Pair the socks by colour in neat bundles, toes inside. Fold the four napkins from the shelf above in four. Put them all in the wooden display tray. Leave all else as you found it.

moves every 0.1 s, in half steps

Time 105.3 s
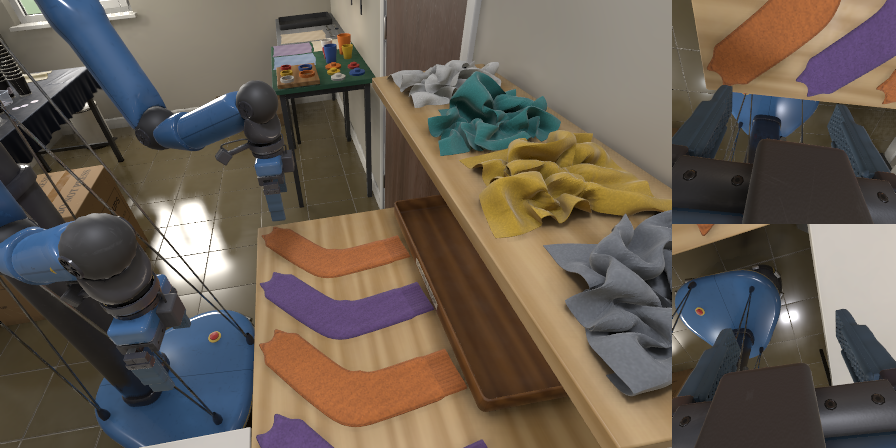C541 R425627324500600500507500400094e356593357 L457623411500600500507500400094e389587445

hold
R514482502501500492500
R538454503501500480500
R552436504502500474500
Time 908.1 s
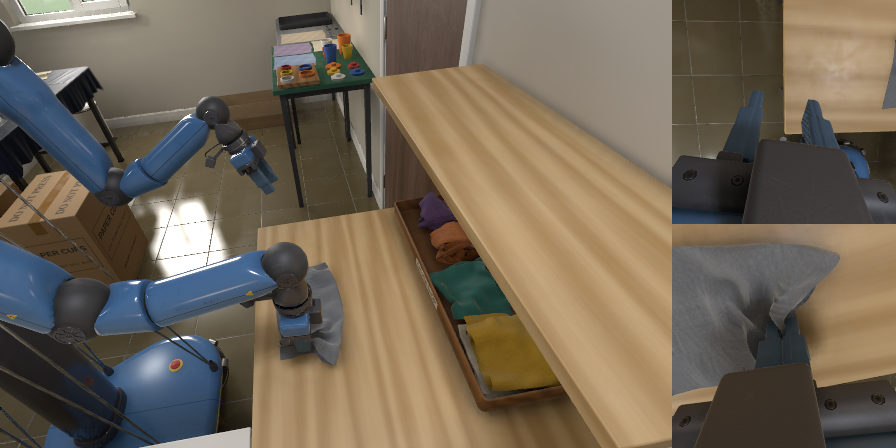C541 R469665349500600498505498400005e390610335 L445637451542591498496500400039e350620437

R496462516492500499500
R497474510
R499490504498500500500
hold
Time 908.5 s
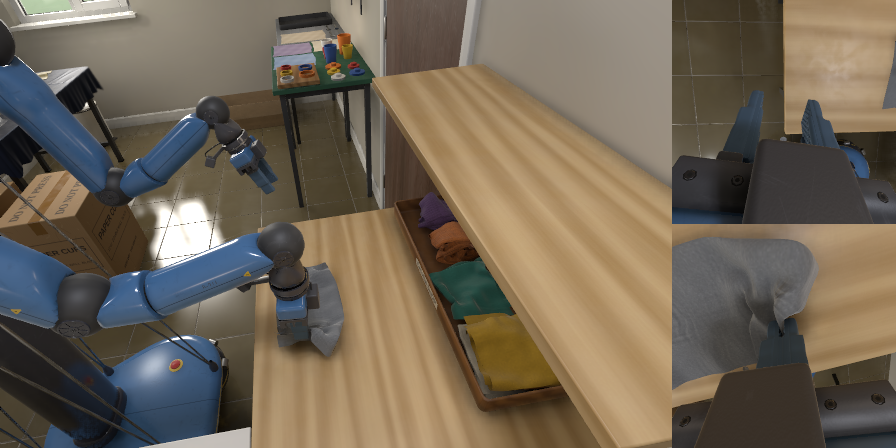C541 R468659352501600494505494400003e391609337 L445637451542591498496500400039e350620437

hold
hold
hold
R496484512496500499500
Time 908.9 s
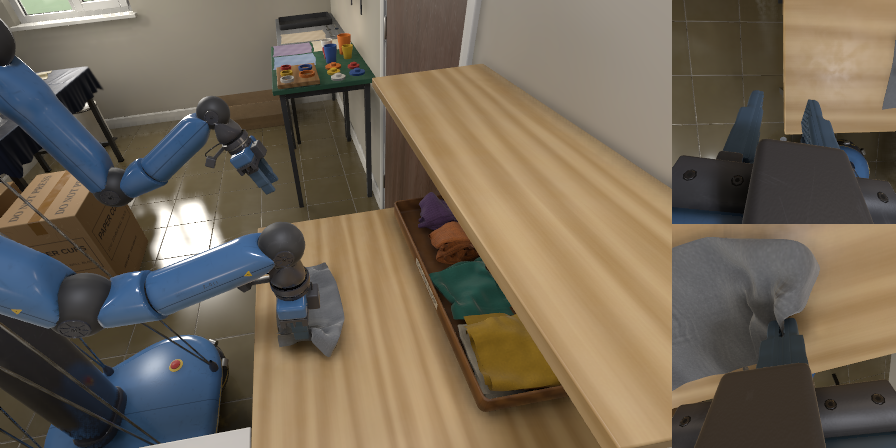C541 R469660352501600494505494400003e391609337 L445637451542591498496500400039e350620437

R494470525492500499500
R493466535490500499500
R492470539490500499500
R492474541490500499500
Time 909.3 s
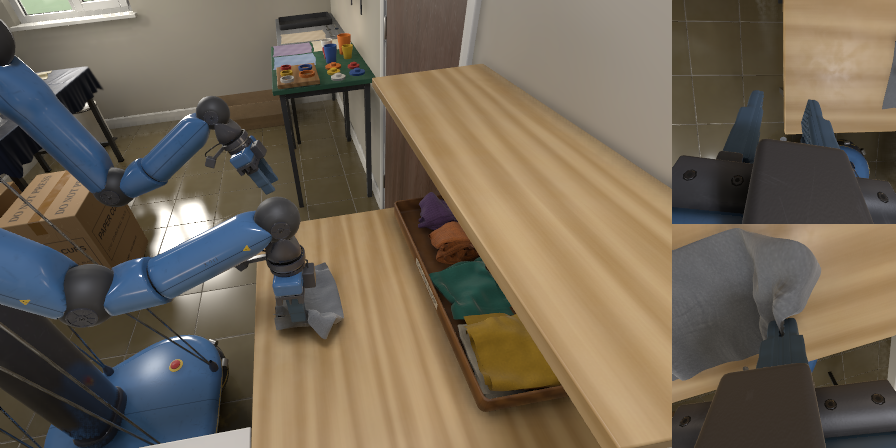C541 R467653359502599487504487401003e391608341 L445637451542591498496500400039e350620437

R492478543492500499500
R491484545492500499500
R491488547490502499500
R491494549490500499500
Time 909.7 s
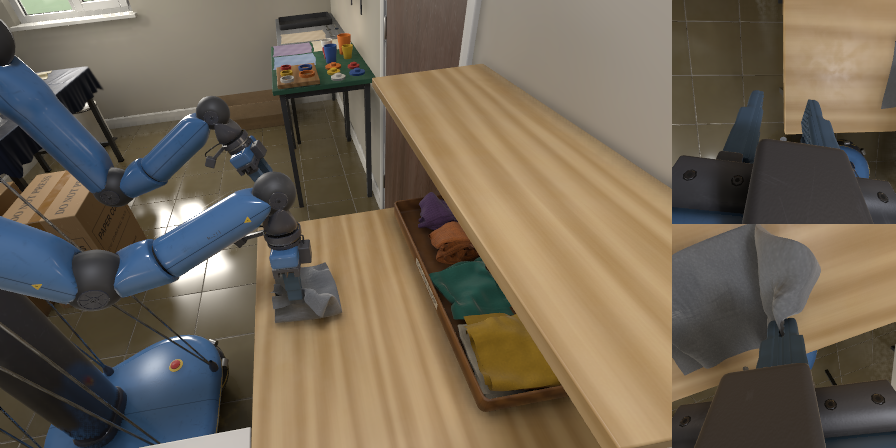C541 R465649369503598480504480402003e392606348 L445637451542591498496500400039e350620437

R491498549492500499500
R491504547492500499500
R491508545490500499500
R492514543490500499500
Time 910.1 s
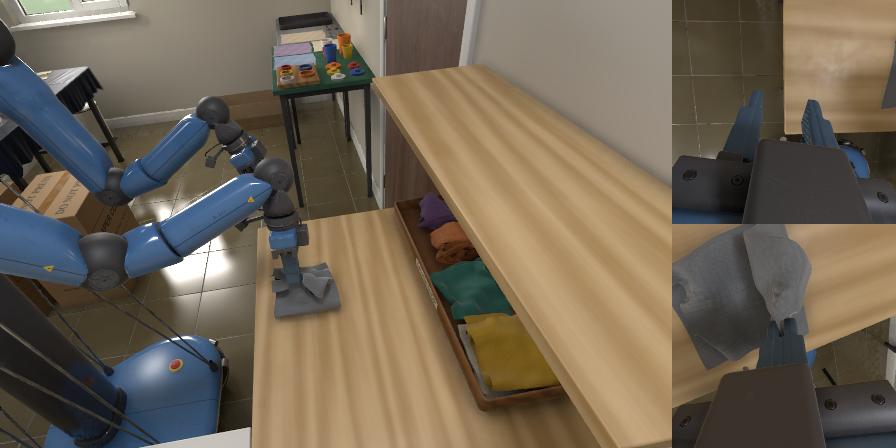C541 R464650380504596473504473404003e393603355 L445637451542591498496500400039e350620437

R492520539490500499500
R493524535492500499500
R494524527492500499500
R498514516
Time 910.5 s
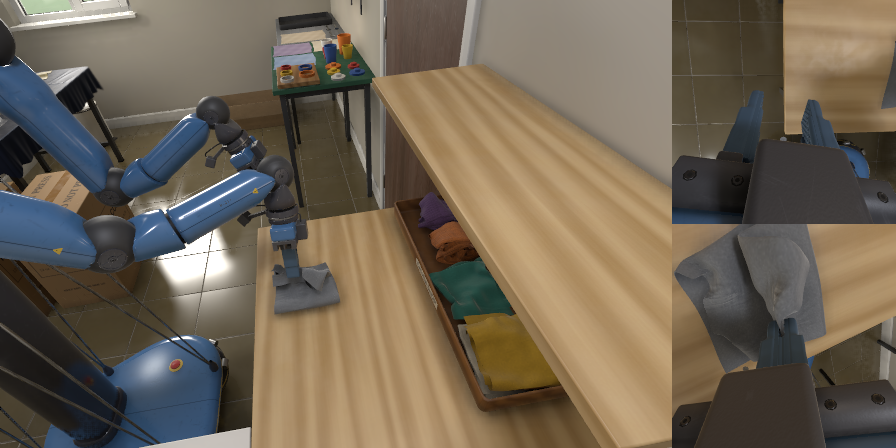C541 R462655387505594466503466406003e394599361 L445637451542591498496500400039e350620437

hold
R500500500
hold
hold
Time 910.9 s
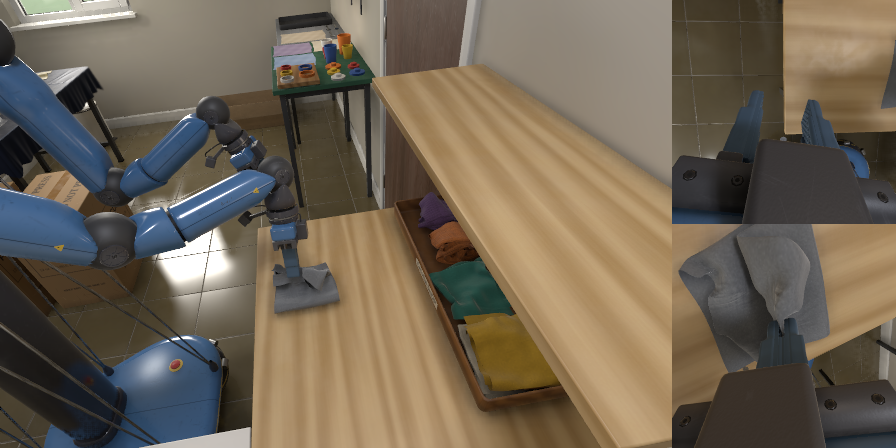C541 R462656388505594466503466406003e394599361 L445637451542591498496500400039e350620437

hold
R498508500494500499500
R498518502490502499500
R499520504488502498500
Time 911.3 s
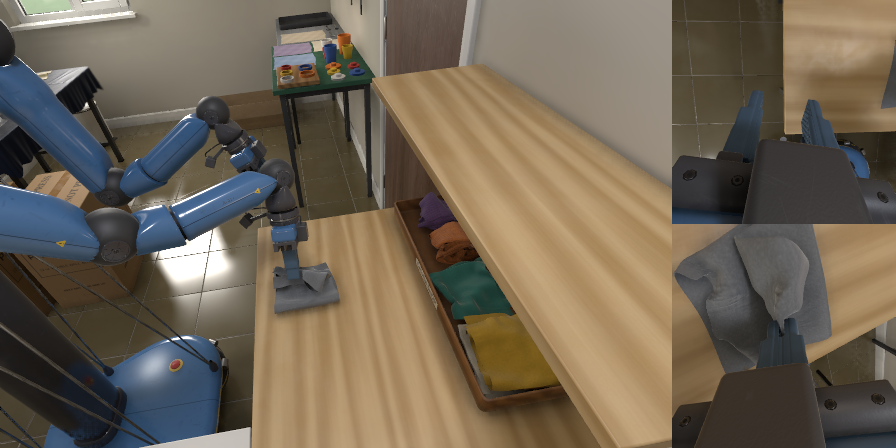C541 R462658388505593463502462407003e395598363 L445637451542591498496500400039e350620437

R497520504488500498500
R497518504490498499500
R498516502492500499500
R500514502494500499500
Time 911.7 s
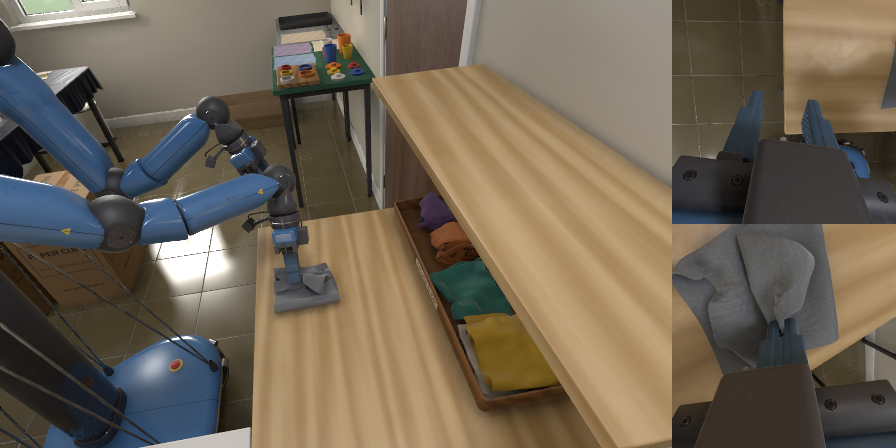C541 R462662389506589455502455411003e396594367 L445637451542591498496500400039e350620437

R499514504494500499500
R500510502
hold
hold
R498500500
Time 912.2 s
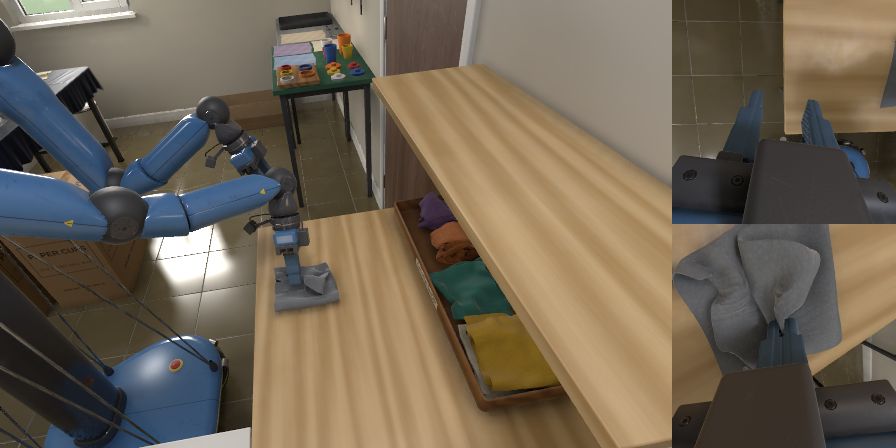C541 R462664389506588453502453412003e398591369 L445637451542591498496500400039e350620437

R498500500500500500510
R500498500500500500507
R500498500
hold
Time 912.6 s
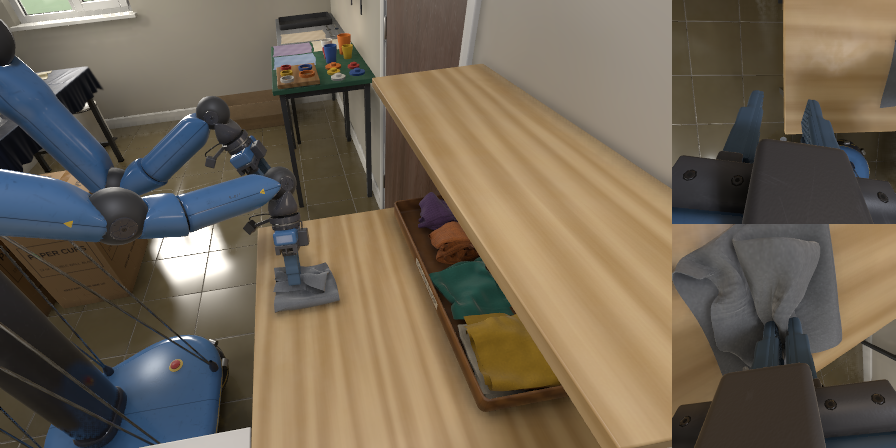C541 R462664389506588453502453412010e398591369 L445637451542591498496500400039e350620437

R500500500500500500508
R500498500
hold
hold
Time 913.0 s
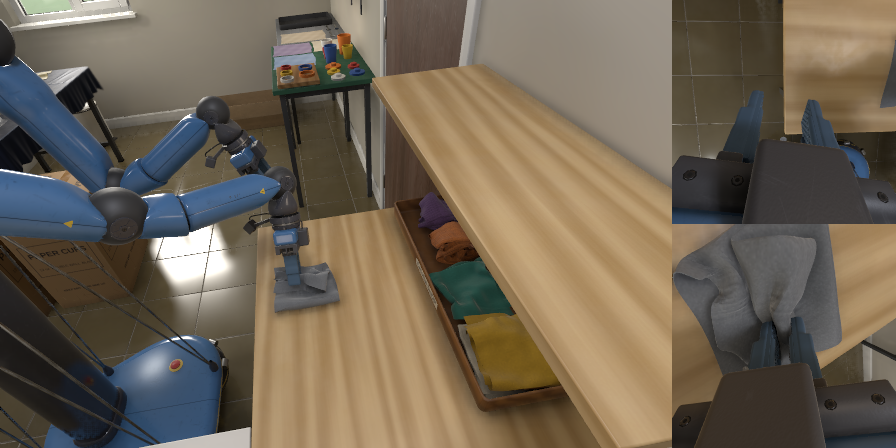C541 R462664389506588453502453412015e398591369 L445637451542591498496500400039e350620437

hold
hold
R498498502
R499494506
R499488510
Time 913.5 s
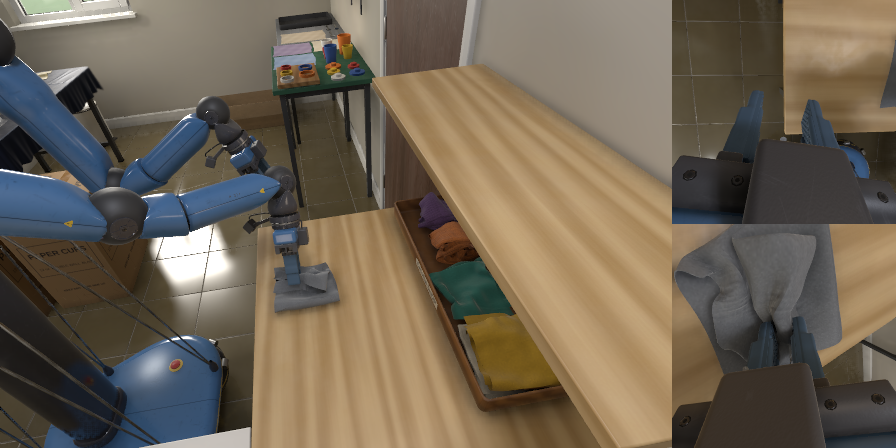C541 R461664390506588453502453412018e398591369 L445637451542591498496500400039e350620437

R498484514
R497480518
R497476524
R496472528
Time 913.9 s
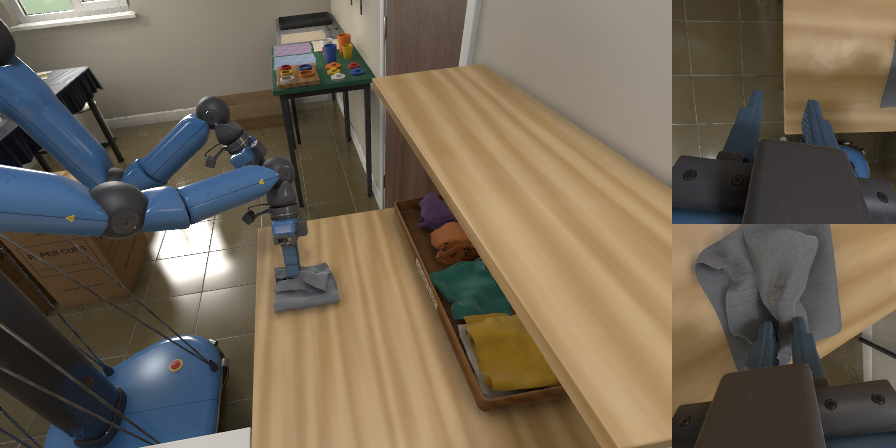C541 R461659394506588453502453412018e398589371 L445637451542591498496500400039e350620437

R493464531
R495460534
R497474522
R497492506
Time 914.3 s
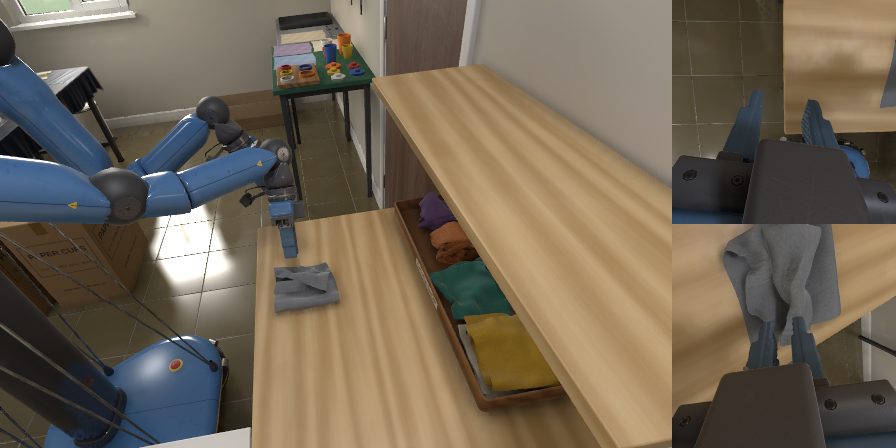C541 R460652400506588453502453412018e398586375 L445637451542591498496500400039e350620437

hold
hold
R507502483510498501497
R511504467520496503494
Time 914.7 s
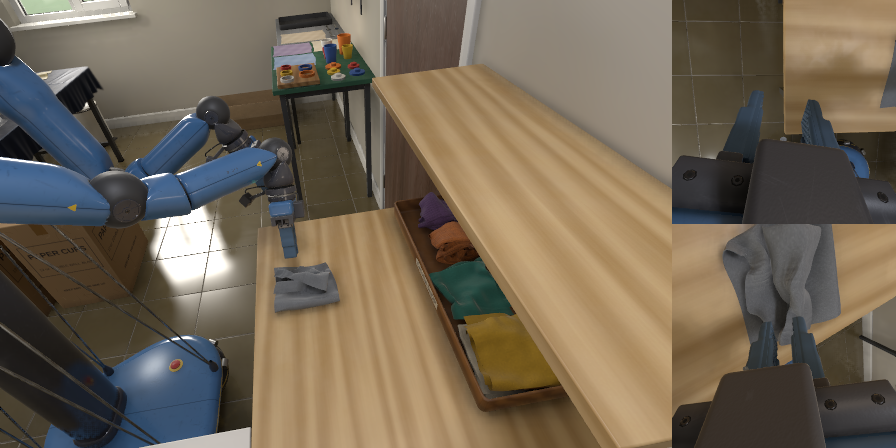C541 R461652399506590456503456410018e397588373 L445637451542591498496500400039e350620437

R510506459523496505500
R510504459523496505491
R512502459524496503500
R512504461524496503500
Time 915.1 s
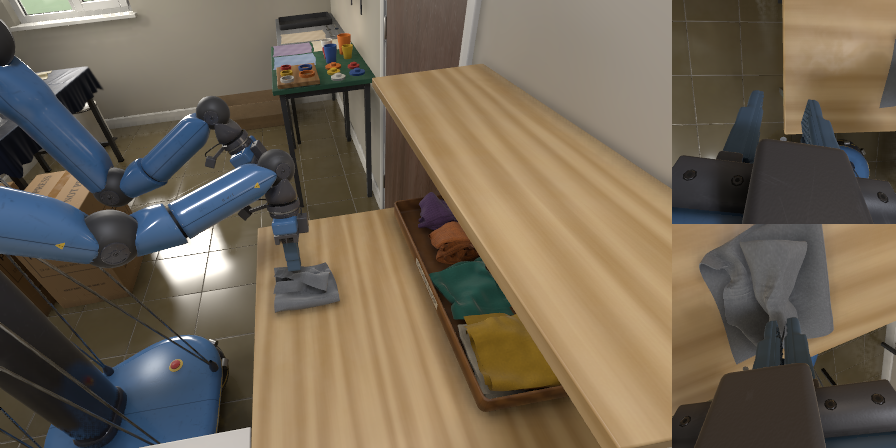C541 R463653390504596473507473404007e395599360 L445637451542591498496500400039e350620437

R511510463523494505500
R511514463525494506500
R511516463528494504500
R511518465526494504503
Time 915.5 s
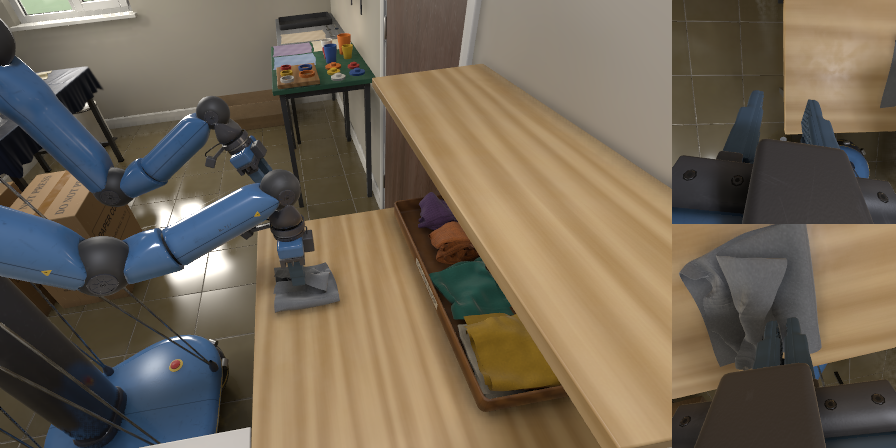C541 R466656382501600493512493401007e393604350 L445637451542591498496500400039e350620437

R507530479514496502503
R501538494504498501503
R498538502500500500503
R500530502500500500496
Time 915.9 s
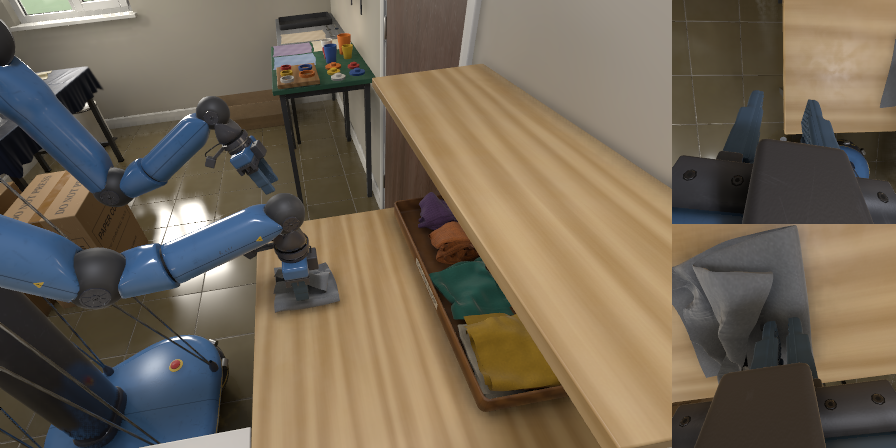C541 R466663379500600500514500401010e393605347 L445637451542591498496500400039e350620437

R500522500
R500516498
R500510500
R498506500
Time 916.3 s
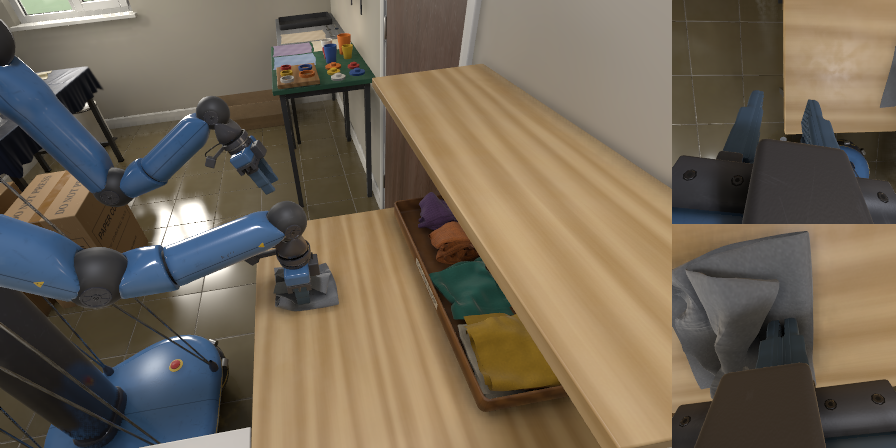C541 R467667379500600500514500401003e393605347 L445637451542591498496500400039e350620437

R498504500500500500497
hold
R500504500500500500507
hold
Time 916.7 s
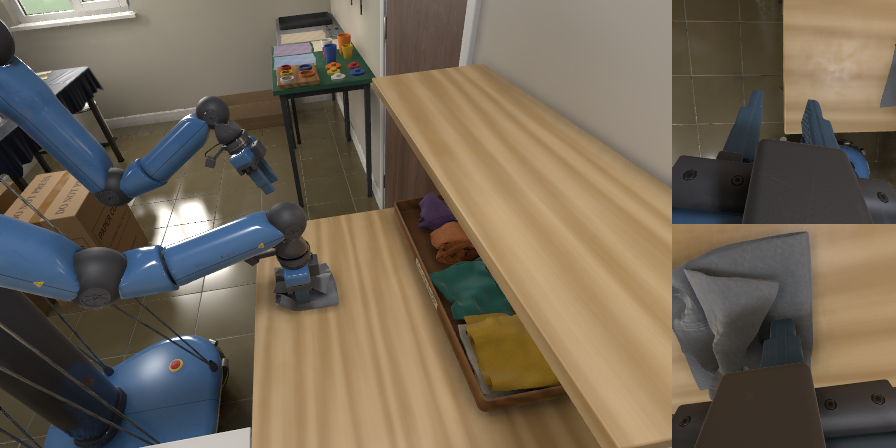C541 R467667379501600500514500401000e393605347 L445637451542591498496500400039e350620437

hold
hold
hold
R498502500500500502497
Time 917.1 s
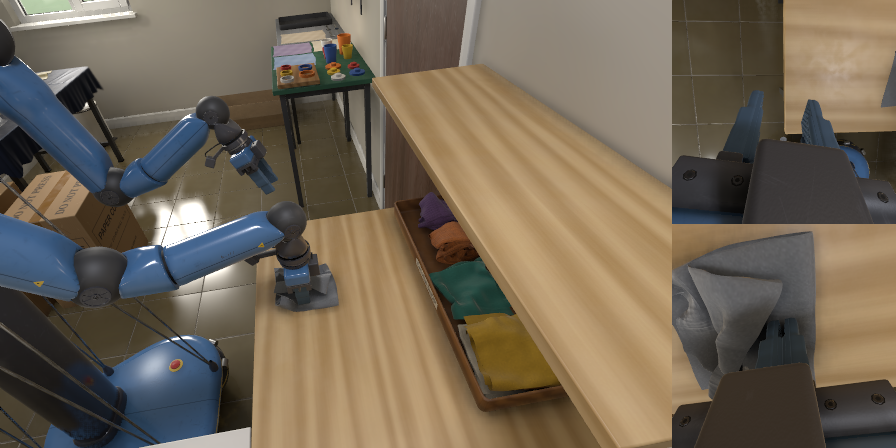C541 R467667379500600500514500401004e393605347 L444637451542591498496500400039e350620437

hold
hold
R498504500500500500509
hold
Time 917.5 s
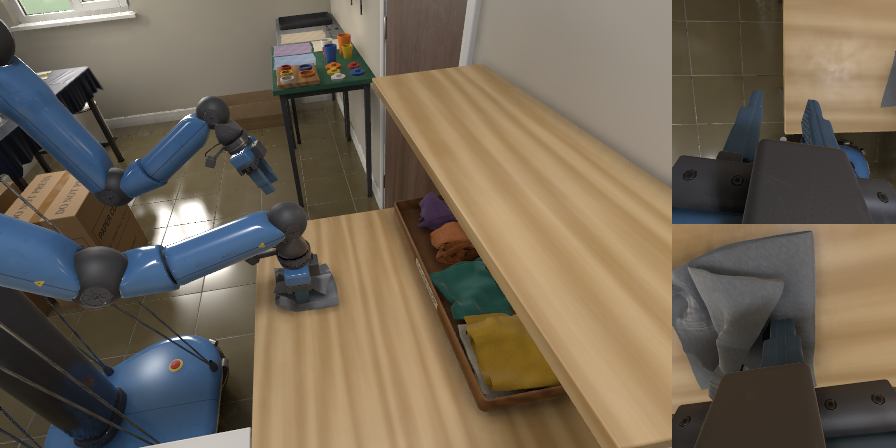C541 R467667379500600500514500401000e393605347 L445637451542591498496500400039e350620437

hold
R500502500500500500513
R499502504
R499502508502500500510
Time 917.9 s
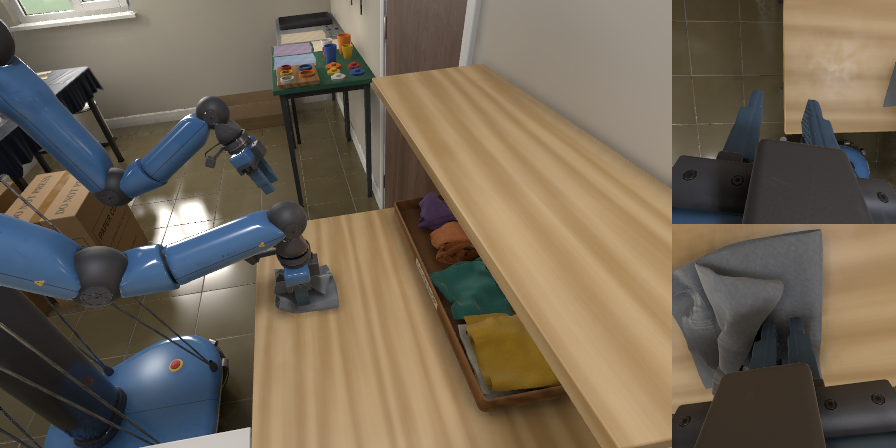C541 R466667380500600500514500401019e393605347 L445637451542591498496500400039e350620437

R496502512
R496504512500500500510
R498504512
R499502510500500500511
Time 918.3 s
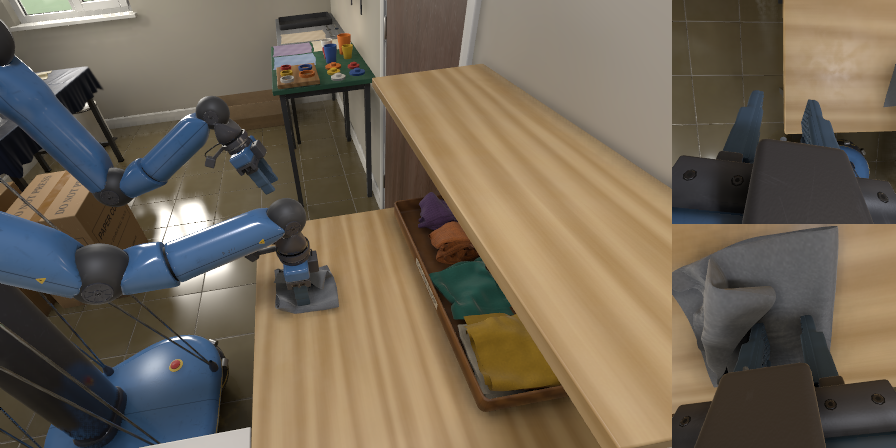C541 R466667382500600500514500401039e394605348 L444637451542591498496500400039e350620437

R498502512
R498504512500500500510
R498502512
R499502510500500500510
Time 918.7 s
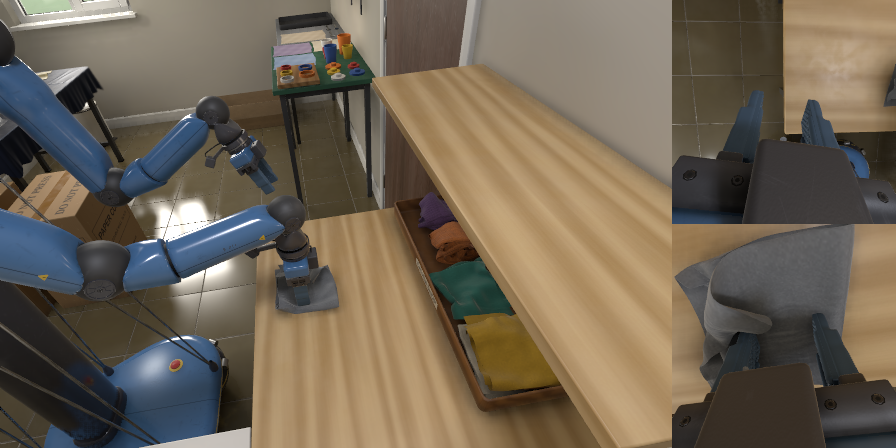C541 R466667385500600500514500401059e394604350 L445637451542591498496500400039e350620437

R498504512
R498504512500500500511
R496502512
R497504510500500502510
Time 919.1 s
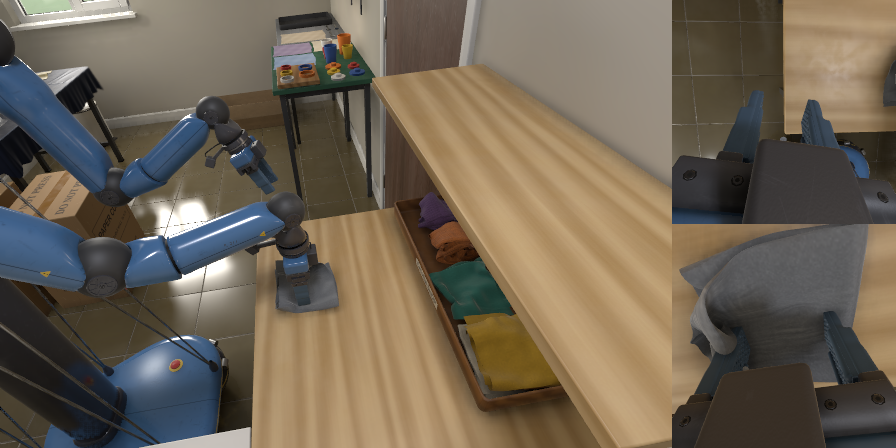C541 R465667387500600500514500401079e394603351 L445637451542591498496500400039e350620437

R496504512
R496504512500500500511
R498504512
R499504510
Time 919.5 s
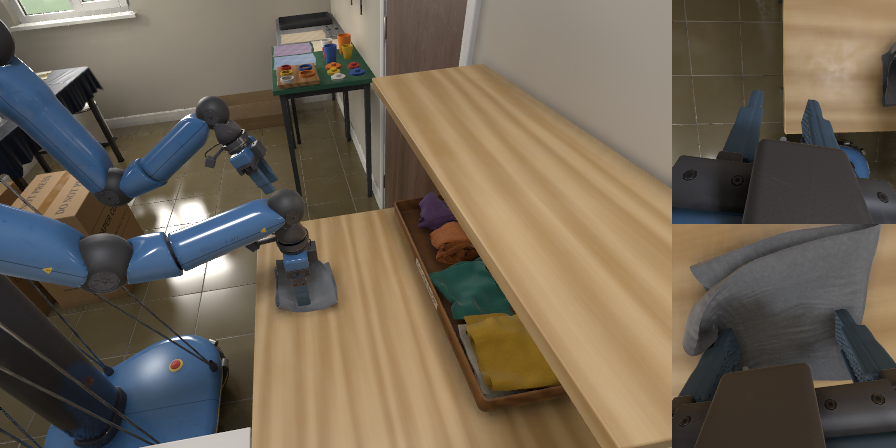C541 R465667389500600500514500401093e395603352 L444637451542591498496500400039e350620437

R497504508
hold
hold
hold
R499496506
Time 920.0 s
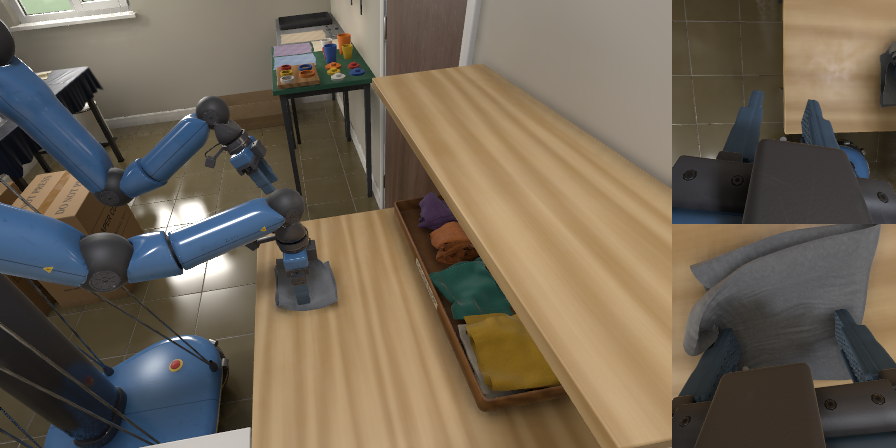C541 R465667390500600500514500401093e395602353 L445637451542591498496500400039e350620437

R498488512
R498472514
R496460512500500500492
R484466500501500496493
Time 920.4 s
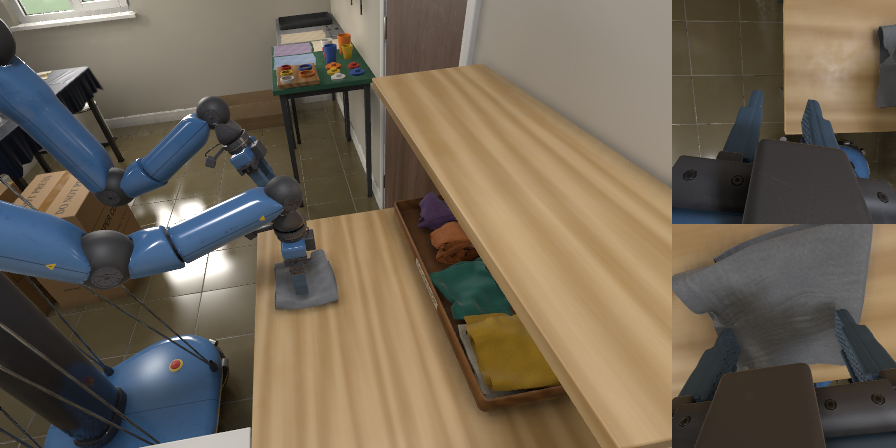C541 R464661393501600500514500401093e394602354 L445637451542591498496500400039e350620437

R468476485501500492486
R461482476501500492500
R461482474501500492487
R463482476501500492500
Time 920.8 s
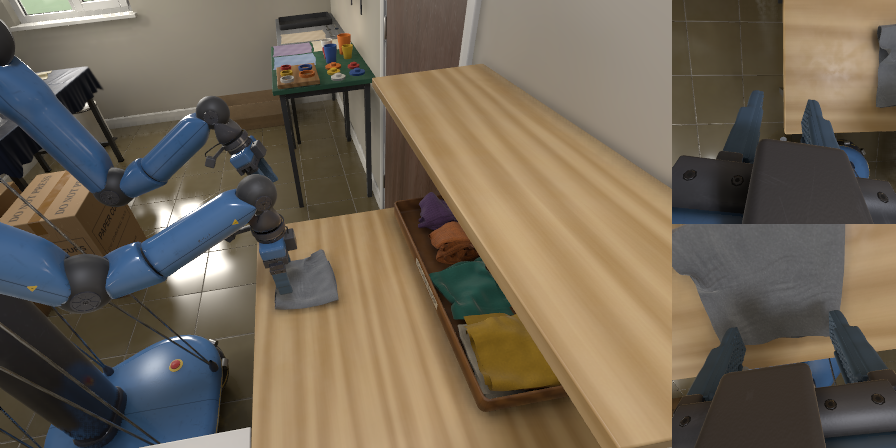C541 R456656388507600501514500401075e384610349 L445637451542591498496500400039e350620437

R467484479499502492500
R480490487
R493496495500500498500
hold
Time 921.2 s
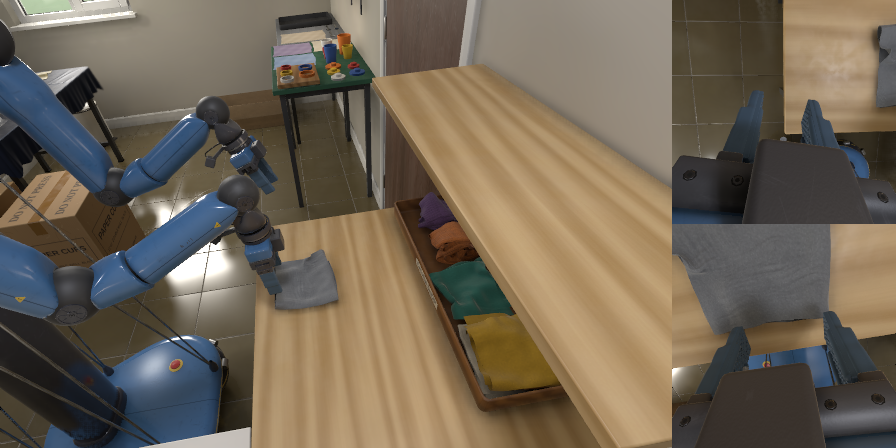C541 R452654386511599501514500401072e378614346 L445637451542591498496500400039e350620437

hold
hold
R500500500
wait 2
R515512508499500504500
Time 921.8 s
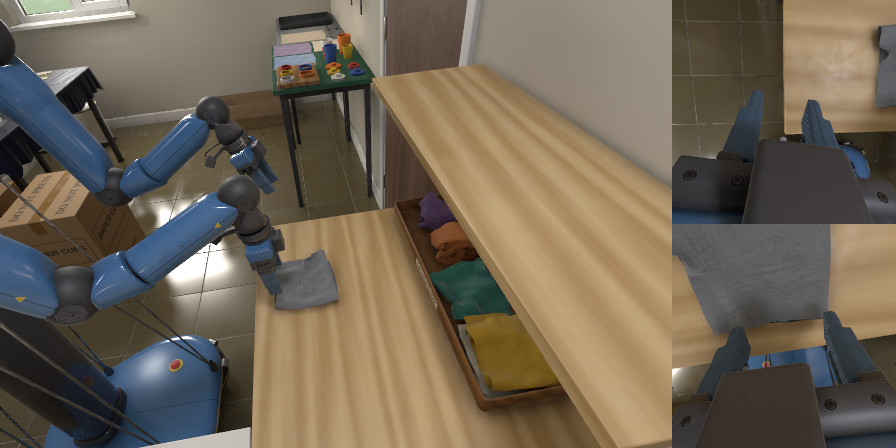C541 R452655386511599501514500401072e378614346 L445637451542591498496500400039e350620437

R530522516499500508500
R536524519499500510500
R536526519499500510497
R534526519499500508500
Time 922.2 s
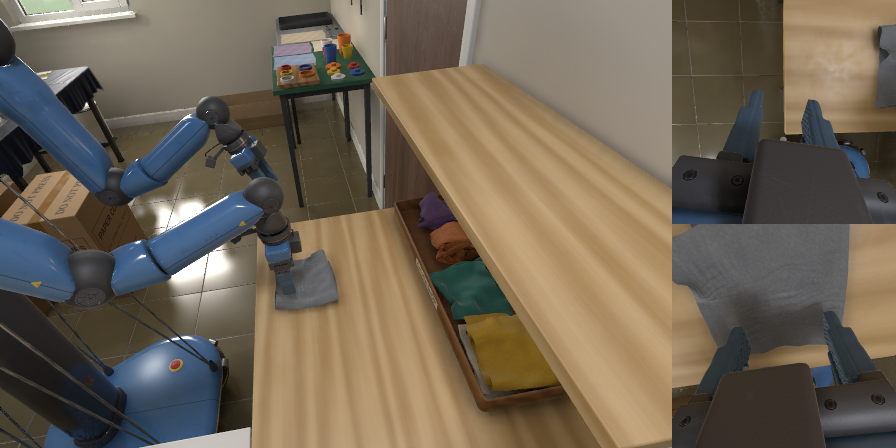C541 R460660389504600500514499401072e388608350 L445637451542591498496500400039e350620437

R530524516499500506500
R519526511499500504500
R506526503
R500518500
